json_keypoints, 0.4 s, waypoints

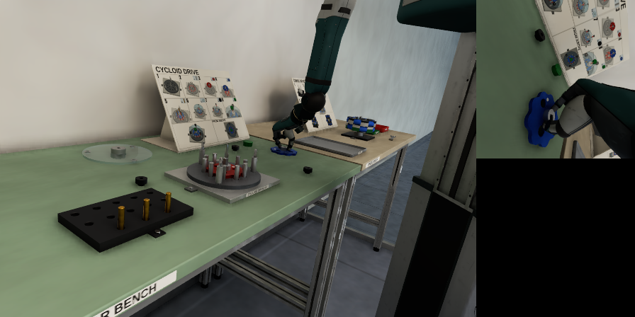R 219 -521 24, -28 -34 -90, 74 -68 2, 14, tips 16 26 124, 15 63 126, 7 45 62. Base. Camera 559 652 297, -14 -95 -27, -99 11 12
{"arm": {"points": [252.4, -480.8, 131.5, 206.3, -509.9, 23.3, 230.9, -532.5, 24.1], "thumb": [15.6, 25.8, 124.3], "index": [15.3, 63.3, 125.7], "middle": [6.6, 45.3, 62.2]}, "base": [0.0, 0.0, 0.000]}

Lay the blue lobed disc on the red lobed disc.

{"arm": {"points": [252.5, -480.6, 135.4, 200.6, -504.5, 27.1, 236.7, -537.9, 28.3], "thumb": [15.6, 13.5, 124.4], "index": [15.4, 78.1, 124.9], "middle": [6.6, 44.3, 67.2]}}
